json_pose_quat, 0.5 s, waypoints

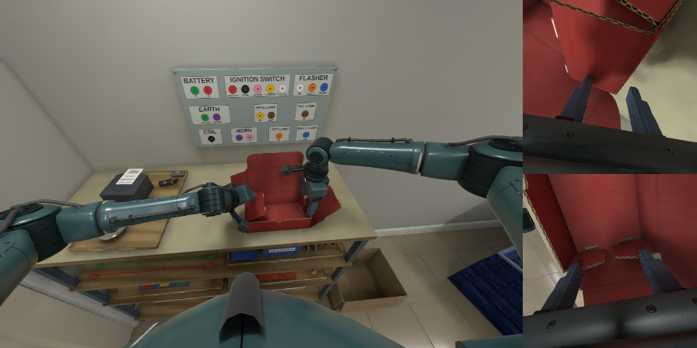R 498 -193 74, 1 0 -100, 100 2 1, 74. L 522 16 82, 62 -35 -70, -1 89 -46, 46. Base. Camera 111 -6 553, 75 -6 -66, -7 -100 0
{"right": {"position": [0.498, -0.193, 0.074], "rotation": [0.005, 0.702, 0.712, 0.003], "gripper": 0.074}, "left": {"position": [0.522, 0.016, 0.082], "rotation": [0.319, -0.080, 0.918, -0.220], "gripper": 0.046}, "base": [0.000, 0.000, 0.000]}

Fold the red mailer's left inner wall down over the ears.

{"right": {"position": [0.497, -0.194, 0.065], "rotation": [0.005, 0.702, 0.712, 0.002]}, "left": {"position": [0.521, 0.012, 0.051], "rotation": [0.383, -0.033, 0.921, -0.061]}}
